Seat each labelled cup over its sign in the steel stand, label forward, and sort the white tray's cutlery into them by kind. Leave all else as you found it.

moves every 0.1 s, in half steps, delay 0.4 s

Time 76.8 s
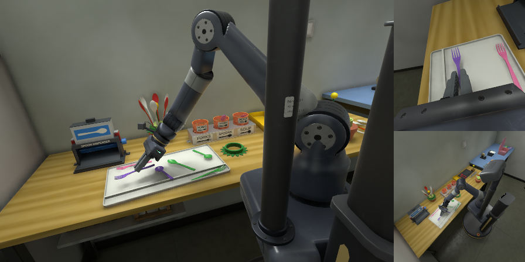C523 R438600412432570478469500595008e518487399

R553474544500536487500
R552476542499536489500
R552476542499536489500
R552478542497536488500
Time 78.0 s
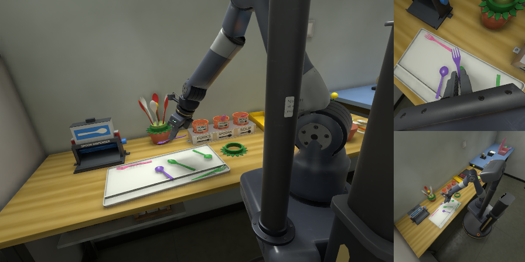C523 R471584441456586524547500588008e541470390

R553478544490536492500
R551480545490534492500
R548480548487534491500
R547480551485534491500
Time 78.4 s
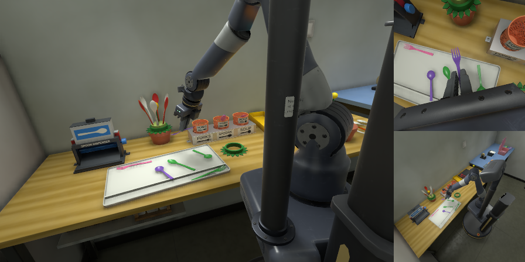C523 R483579450470591528569500572008e545468390

R546478554485532491500
R542478558482532490500
R535482563481530491500
R524484566479524492500
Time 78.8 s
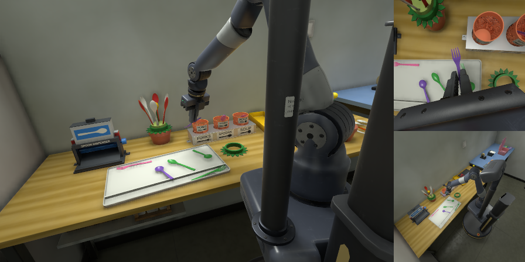C523 R493575461484595526586500552008e546469394

R512488560480514494500
R503494545485506496500
R499498527492502497500
R498498510
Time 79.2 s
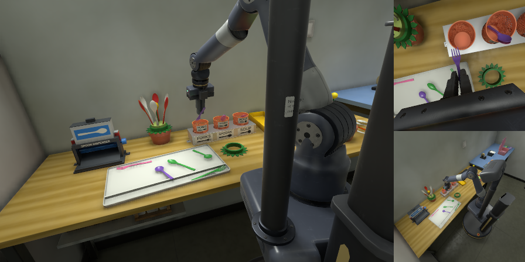C523 R501571472494598517595500532008e546472401

R501498502500500500500
hold
hold
R500506500496500500500
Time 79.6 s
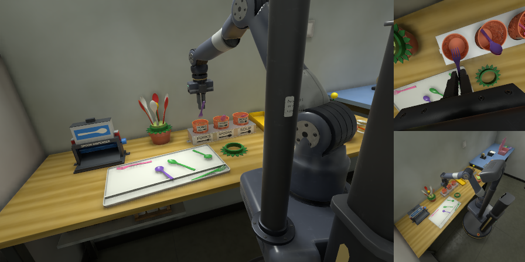C523 R502570483499600505597500525008e542480412

R500514504490500498500
R499530512485500496500
R497544517478500495500
R497554521473500495500
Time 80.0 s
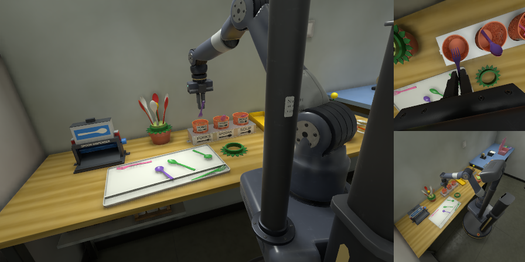C523 R502570483499600504597500525008e542481413

R497556521473500495500
R497550517478500495500
R497538512485500496500
R498534510489500496500
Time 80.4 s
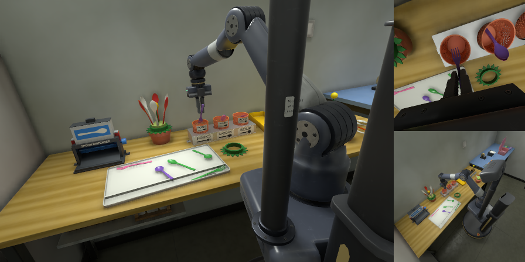C523 R501579487503599488597500525008e538493424

R500534509490500498500
R501530506493500499500
R502522504497500499509
R502510499
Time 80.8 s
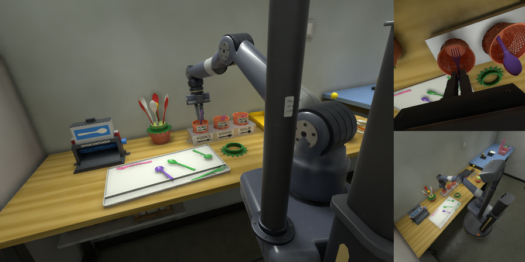C523 R500589490507597475597500525008e534508433

R501502497500500500500
hold
R502496499
R502484499503500501500
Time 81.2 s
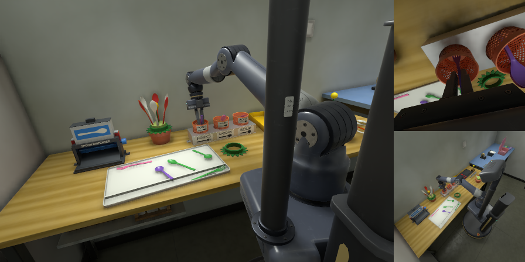C523 R499594492508596472597500525017e533514436

R500468500505500502500
R497442499511498504500
R492424497517494508500
R481426487519486513500
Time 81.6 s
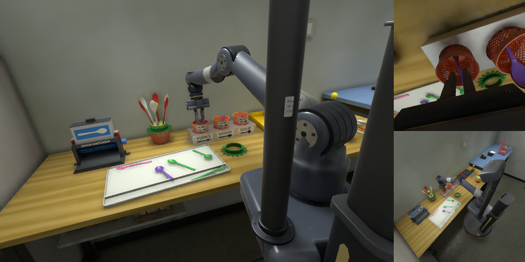C523 R499593492507596472597500525017e533513436

R470444478518478516497
R468466477516478515500
R474484481509482511500
R479494483509484509500
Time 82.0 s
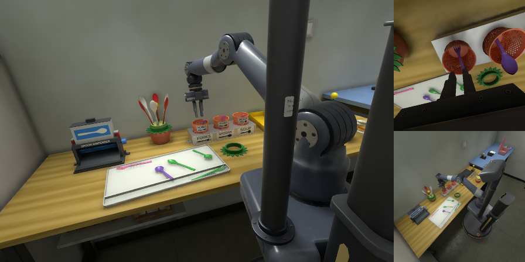C523 R497580491503598483595503530017e535501429

R477494484509484509500
R476496482509484509500
R479500483509484509500
R478500481509484509500
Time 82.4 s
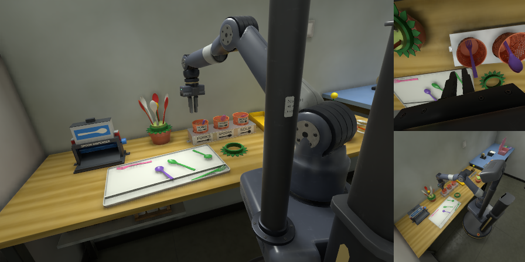C523 R491575487496600491589508545014e535493422

R476500480509484509500
R474502481509484509500
R476502480509484509500
R475502479509482511500
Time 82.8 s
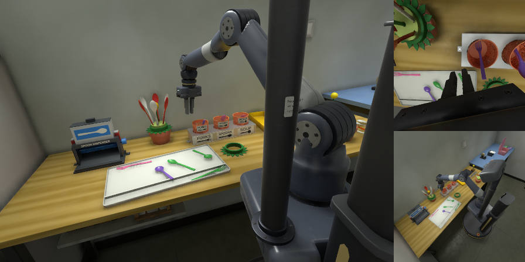C523 R485575483490599497582510556014e535489418

R472502478509480511500
R463506473512476512500
R454508466514472516500
R451512461513468518500
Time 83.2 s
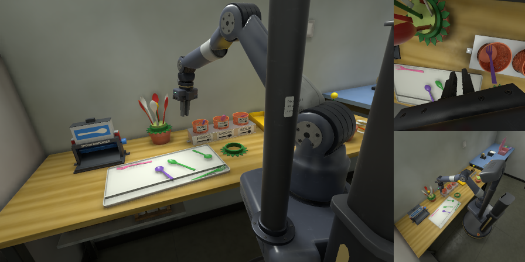C523 R479576479482598502573512567014e535486414

R451516461510466517500
R451518461508466518500
R449520460508466518500
R450522459506466519500
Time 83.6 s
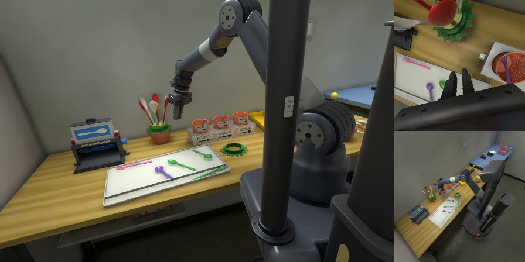C523 R470579472471596506557513582014e533483410

R450524459505466520500
R450528459505468520500
R450528459505468522500
R452532458504468523500
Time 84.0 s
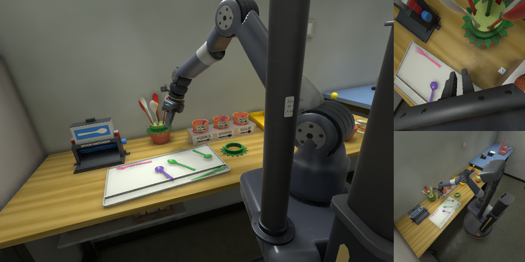C523 R459583465459591502535513593014e531484409

R453530460504470523500
R463526466505476520500
R472520473503482516500
R477518478502484514500
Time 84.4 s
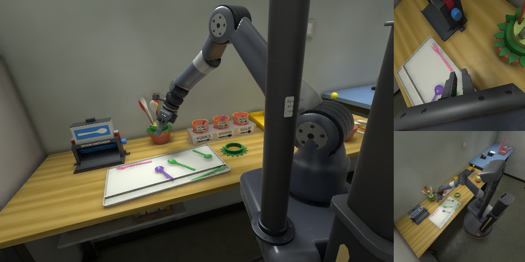C523 R447590455444583492506513599014e525489411

R477518478502486514500
R474518477503486516500
R474518477506486517500
R474520477506486517500
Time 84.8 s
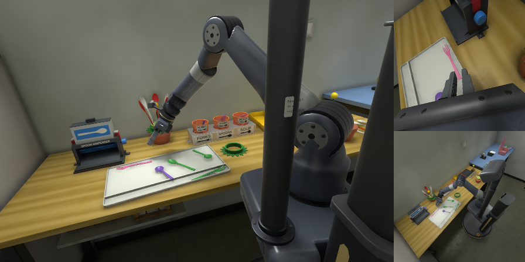C523 R439596449436575484489511599014e521495413

R474520477506488517500
R475518479505490515500
R482514484504492514500
R491508489
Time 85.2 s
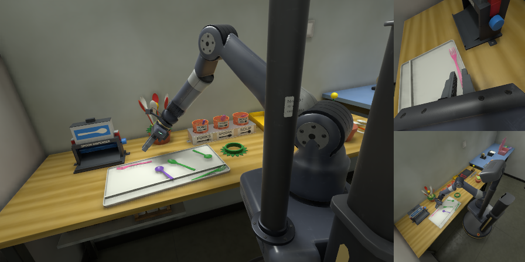C523 R433600444429567479477506597014e517500415

R498500495502498504500
hold
hold
R499508498
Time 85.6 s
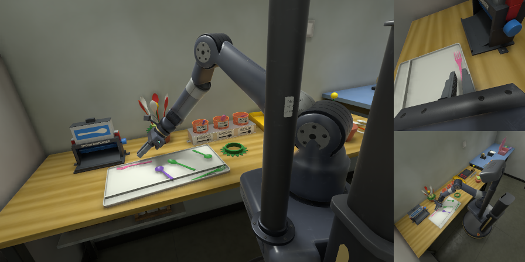C523 R429604440424561477471501596014e514504416

R494516496
R489526494
R488532492500500500497
R491532495
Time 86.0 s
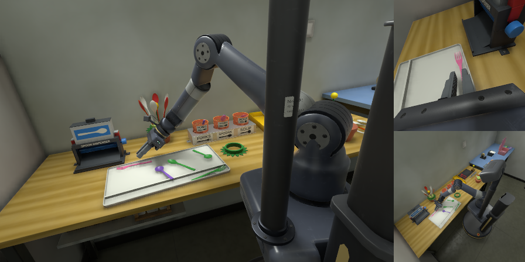C523 R428604440424561477471500596014e514505416

R497522499500502500497
R502510499
hold
R504506498
